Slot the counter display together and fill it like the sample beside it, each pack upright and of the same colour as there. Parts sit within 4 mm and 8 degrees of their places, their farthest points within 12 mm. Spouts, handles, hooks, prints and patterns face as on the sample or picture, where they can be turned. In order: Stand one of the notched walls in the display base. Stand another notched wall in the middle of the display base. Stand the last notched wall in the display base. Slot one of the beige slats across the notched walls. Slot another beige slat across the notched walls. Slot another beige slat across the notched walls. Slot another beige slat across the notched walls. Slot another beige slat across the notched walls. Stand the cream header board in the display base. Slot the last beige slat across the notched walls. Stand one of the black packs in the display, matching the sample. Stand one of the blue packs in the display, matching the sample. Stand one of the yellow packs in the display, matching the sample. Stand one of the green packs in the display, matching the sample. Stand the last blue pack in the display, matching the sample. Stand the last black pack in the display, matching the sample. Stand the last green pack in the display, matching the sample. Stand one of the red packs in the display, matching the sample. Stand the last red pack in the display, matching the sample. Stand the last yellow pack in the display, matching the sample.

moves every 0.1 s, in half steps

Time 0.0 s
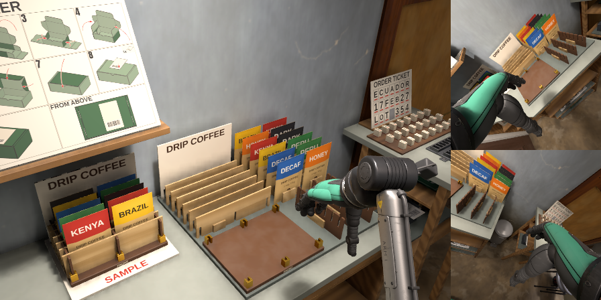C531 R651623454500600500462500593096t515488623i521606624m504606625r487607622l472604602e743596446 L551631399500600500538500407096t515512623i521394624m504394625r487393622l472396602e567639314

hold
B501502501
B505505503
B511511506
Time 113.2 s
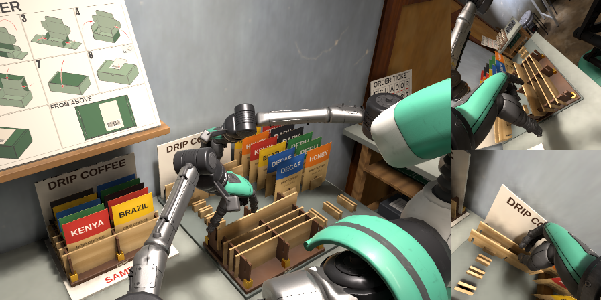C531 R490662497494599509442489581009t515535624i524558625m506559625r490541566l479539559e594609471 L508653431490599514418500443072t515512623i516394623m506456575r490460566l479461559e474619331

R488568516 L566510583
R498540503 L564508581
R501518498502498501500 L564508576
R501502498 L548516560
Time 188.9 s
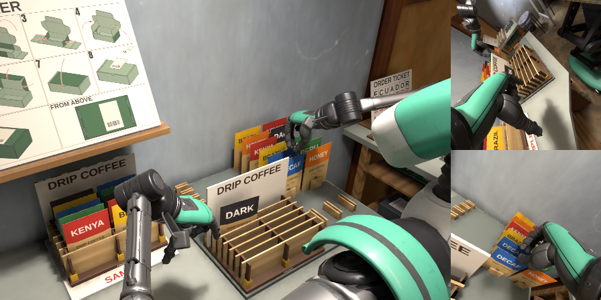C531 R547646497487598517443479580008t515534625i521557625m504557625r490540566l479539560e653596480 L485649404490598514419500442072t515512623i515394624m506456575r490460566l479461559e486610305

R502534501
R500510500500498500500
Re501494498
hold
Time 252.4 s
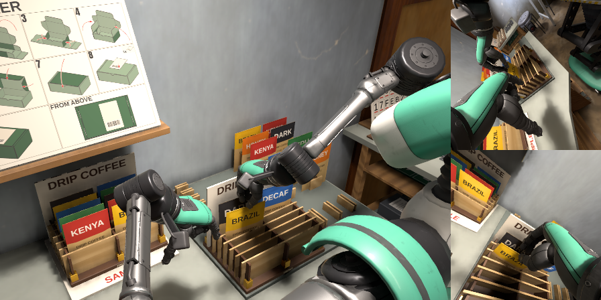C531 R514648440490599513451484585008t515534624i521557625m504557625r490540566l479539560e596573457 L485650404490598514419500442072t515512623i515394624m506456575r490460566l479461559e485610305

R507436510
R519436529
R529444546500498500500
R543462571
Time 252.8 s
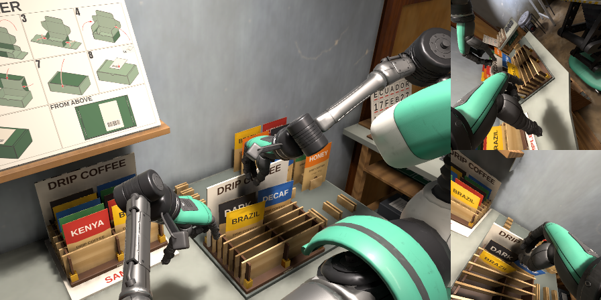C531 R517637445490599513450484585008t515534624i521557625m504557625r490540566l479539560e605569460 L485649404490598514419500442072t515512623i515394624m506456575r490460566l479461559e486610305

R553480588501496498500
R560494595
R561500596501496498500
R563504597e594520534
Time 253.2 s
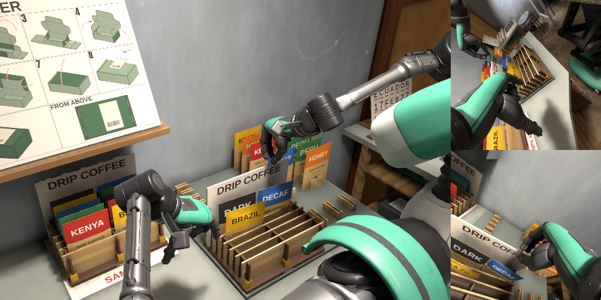C531 R528635463490599513448484584008t515534624i521557625m504557625r490540566l479539560e623571469 L485649404490598514419500442072t515512623i515394624m506456575r490460566l479461559e486610305

R562504599500496500500e594524527
R562502599e594528521
R563502597501498498500e589534517
R563502597501498498500e583536511
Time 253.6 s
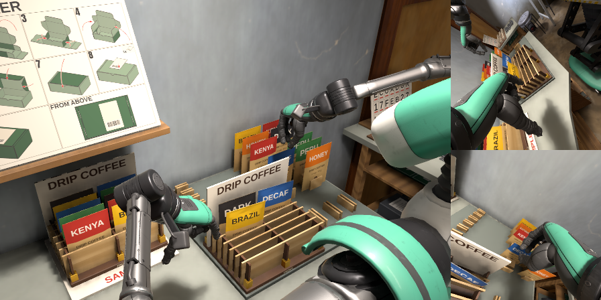C531 R541635484490599513446484583008t515534624i521557625m504557625r490540566l479539560e642577474 L485649404490598514419500442072t515512623i515394624m506456575r490460566l479461559e486610305

R562504599501496498500e580538506
R562504599e573538501
R563502597500496500500e570536496
R561506596
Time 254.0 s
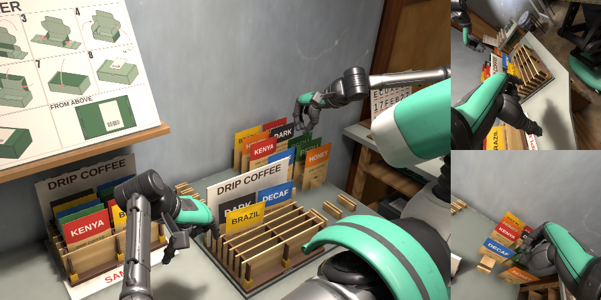C531 R553636504490599513444484581008t515534624i521557625m504557625r490540566l479539560e658584474 L485650404490598514419500442072t515512623i515394624m506456575r490460566l479461559e486610305

R560516595502498501500
R550544581503498500500
R540566561501498498500e525550506
R523572534
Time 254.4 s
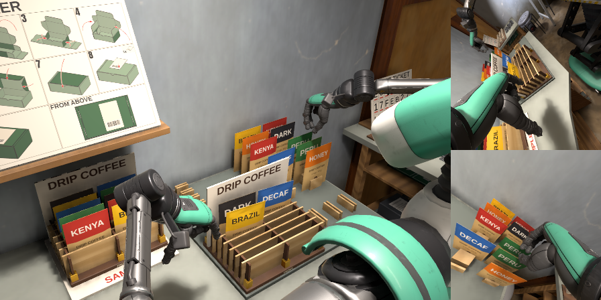C531 R563644520490599513442484580008t515534624i521557625m504557625r490540566l479539560e666593474 L485649404490598514419500442072t515512623i515394624m506456575r490460566l479461559e486610305

R509560514
R502534501
hold
hold
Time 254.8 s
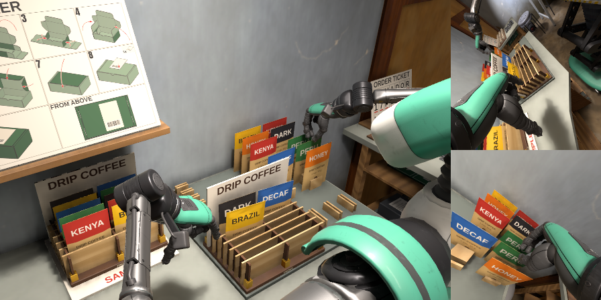C531 R565652522490599513442484580008t515534624i521557625m504557625r490540566l479539560e666597475 L485649404490598514419500442072t515512623i515394624m506456575r490460566l479461559e486610305

hold
hold
hold
hold
hold
R500500500
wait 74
R500512500t500499500i503503500m502504500
R498524499
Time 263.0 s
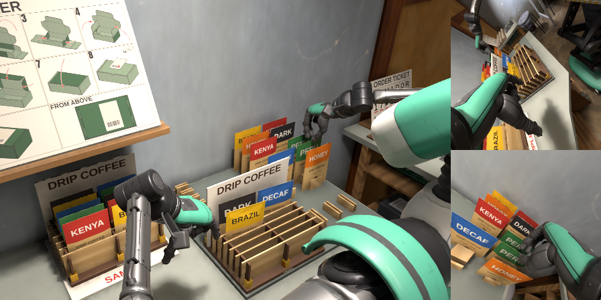C531 R565652522490599513442484580008t515534624i521557625m504557625r490540566l479539560e666597475 L485649404490598514419500442072t515512623i515394624m506456575r490460566l479461559e486610305

R498530499m502503500
R500526500
R500516500
hold
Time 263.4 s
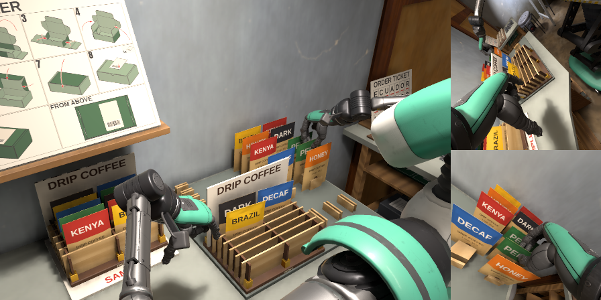C531 R564658522490599513442484580012t515533624i524560625m506560625r490540566l479539560e666599476 L485649404490598514419500442072t515512623i515394624m506456575r490460566l479461559e486610305

R500500500
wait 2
Rt500502501i499498500m499497500
hold
Rt500503500
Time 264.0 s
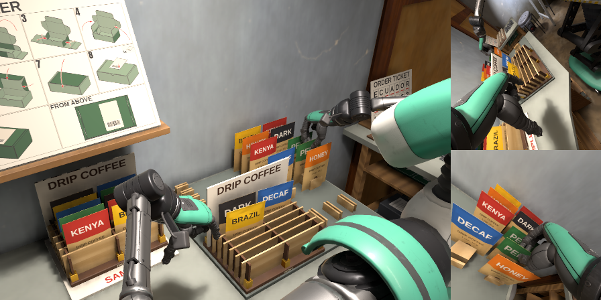C531 R564658522490599513442484580010t515534625i524559625m506559626r490540566l479539560e666599476 L485649404490598514419500442072t515512623i515394624m506456575r490460566l479461559e486610305

Rt501505500i499498500m499497500
Ri499498500m499497500
Ri499498500
Ri499498500
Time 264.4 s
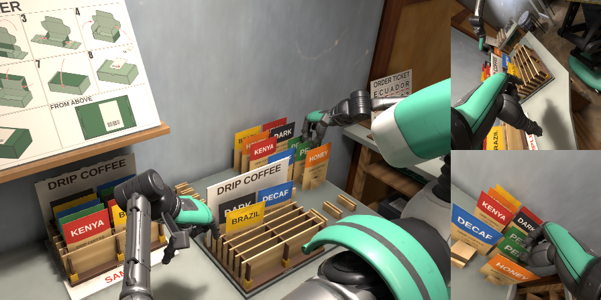C531 R564658522490599513442484580002t515539625i522556626m504555626r490540566l479539560e666599476 L485649404490598514419500442072t515512623i515394624m506456575r490460566l479461559e486610305

Ri499498500
hold
hold
R500496500
R500490500
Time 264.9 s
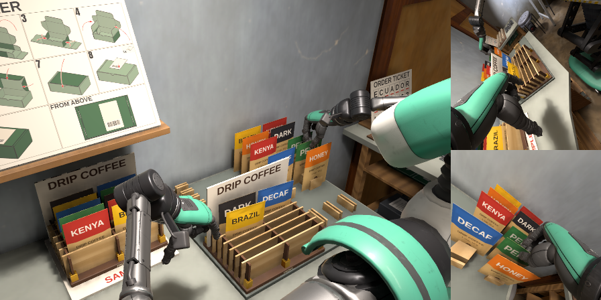C531 R564658522490599513442484580001t516539625i521555626m504555626r490540566l479539560e666599476 L485649404490598514419500442072t515512623i515394624m506456575r490460566l479461559e486610305

R500482500
R500474500
R500460500
R500446500
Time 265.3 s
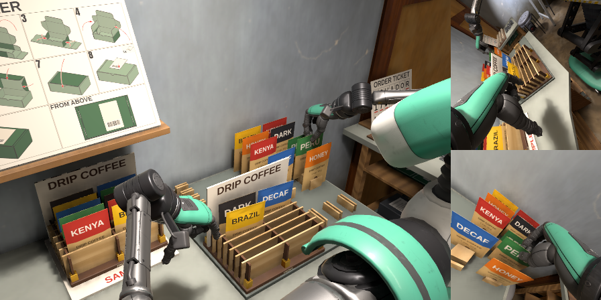C531 R564652522490599513442483580001t516539625i521555626m504555626r490540566l479539560e666597476 L485649404490598514419500442072t515512623i515394624m506456575r490460566l479461559e486610305

R500432500
R501424498
R500414500e499472492
R500408500e497466490
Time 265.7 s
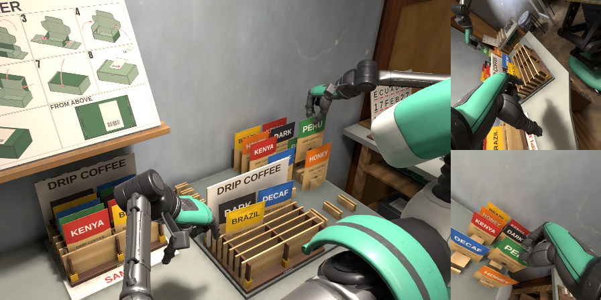C531 R564636522490599513442483580001t516539625i521555626m504555625r490540566l479539560e667593474 L485650404490598514419500442072t515512623i515394624m506456575r490460566l479461559e486610305

R498404499
R498404499
R498406496
R497406490
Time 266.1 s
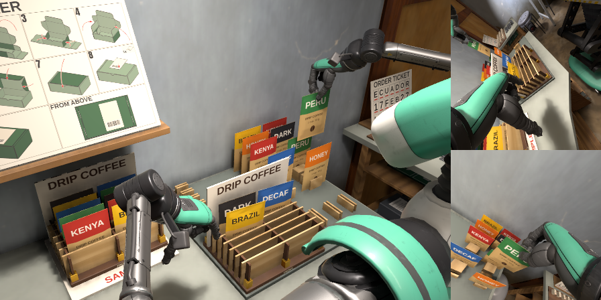C531 R564619522490599513442483580001t516539625i521555626m504555625r490540566l479539560e665587473 L485649404490598514419500442072t515512623i515394624m506456575r490460566l479461559e486610305

R495410484
R490416476e483464490
R485424462e482462487
R480434449e482464487
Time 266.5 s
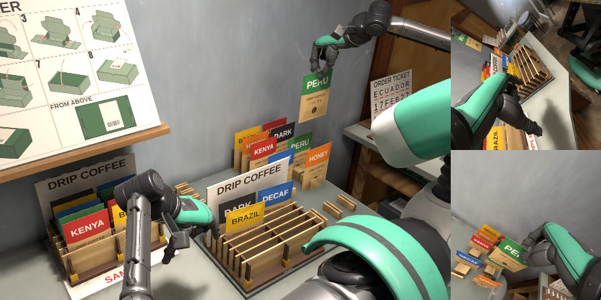C531 R562600516490599513442483580001t516539625i521555626m504555625r490540566l479539560e661580471 L485650404490598514419500442072t515512623i515394624m506456575r490460566l479461559e485610305

R474448434e481468489
R469458420e479466488
R464470410e478466486
R462478403e473474493
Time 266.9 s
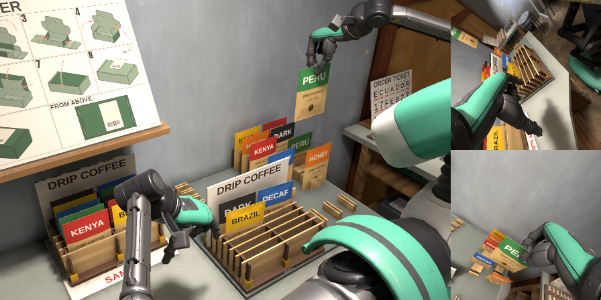C531 R555592500490599514442483580001t516539625i521555626m504555625r490540566l479539560e657574468 L485649404490598514419500442072t515512623i515394624m506456575r490460566l479461559e486610305

R461490397e467480498
R459496396e463476493
R460504399
R461510400
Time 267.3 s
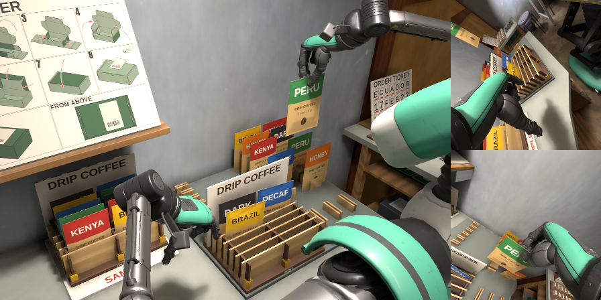C531 R547592479491599514443483580001t516539625i521555626m504555625r490540566l479539560e650568467 L485650404490598514419500442072t515512623i515394624m506456575r490460566l479461559e485610305

R465520408
R468536418
R475554432
R477568446e472490494
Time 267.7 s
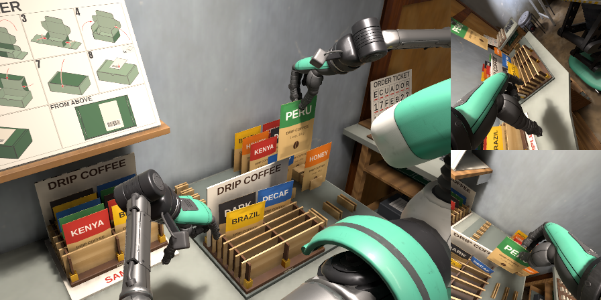C531 R541600463491599514442483580001t516539625i521555626m504555625r490540566l479539560e642564465 L485649404490598514419500442072t515512623i515394624m506456575r490460566l479461559e486610305

R485582462
R490590473
R495594484
R496590492
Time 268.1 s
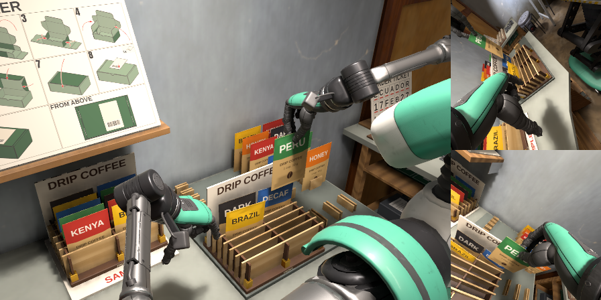C531 R539619457491599513442484580001t516539625i521555626m504555625r490540566l479539560e637565466 L485649404490598514419500442072t515512623i515394624m506456575r490460566l479461559e486610305

R498582499e482512511
R500568500
R500550500
R501536498
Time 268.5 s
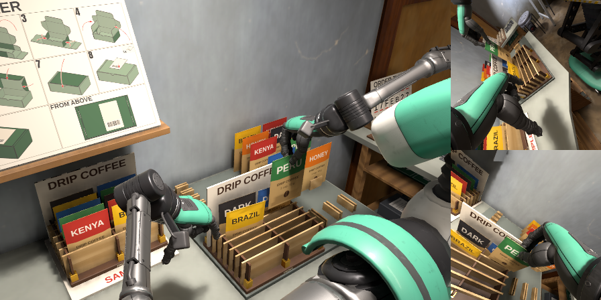C531 R539632457491599513442484580001t516539625i521555626m504555625r490540566l479539560e634568468 L485649404490598514419500442072t515512623i515394624m506456575r490460566l479461559e486610305

R500522500
R500512500
hold
hold
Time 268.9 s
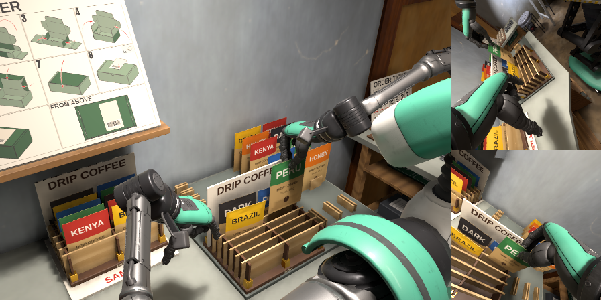C531 R539634457490599513442484580001t516539625i521555626m504555625r490540566l479539560e633569469 L485649404490598514419500442072t515512623i515394624m506456575r490460566l479461559e486610305

hold
hold
hold
hold
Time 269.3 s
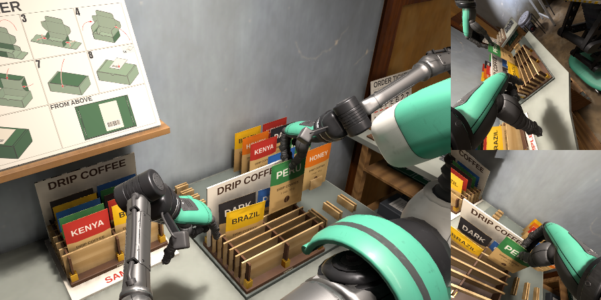C531 R539634457490599513442484580001t516539625i521555626m504555625r490540566l479539560e633569469 L485649404490598514419500442072t515512623i515394624m506456575r490460566l479461559e486610305

hold
hold
hold
hold
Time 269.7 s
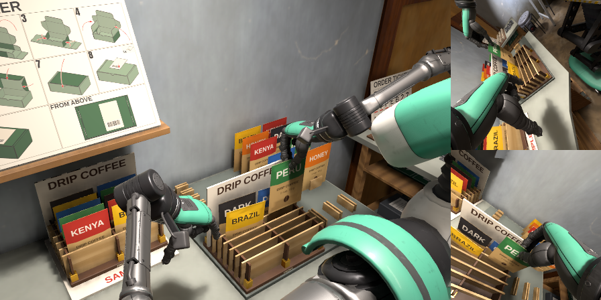C531 R539634457490599513442484580001t516539625i521555626m504555625r490540566l479539560e633569469 L485649404490598514419500442072t515512623i515394624m506456575r490460566l479461559e486610305

hold
hold
hold
hold
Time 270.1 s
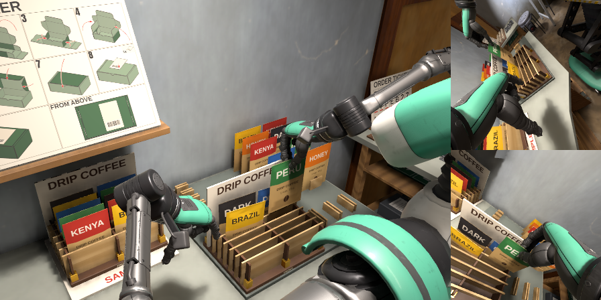C531 R539634457490599513442484580001t516539625i521555626m504555625r490540566l479539560e633569469 L485649404490598514419500442072t515512623i515394624m506456575r490460566l479461559e486610305

hold
hold
hold
hold
